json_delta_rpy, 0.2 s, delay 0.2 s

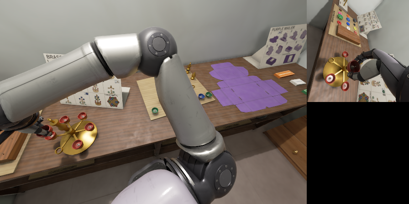R 402 209 233, -1 0 -100, 82 57 -1, 33, tips 13 15 105, 20 61 106, 5 61 105, -8 36 47. Base. Head -31 54. Camera 113 -38 557, 51 -30 -81, -51 -86 0

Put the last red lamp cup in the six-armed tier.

{"arm": {"position": {"x": 0.8, "y": 13.4, "z": -43.2}, "grip": 0.23}}
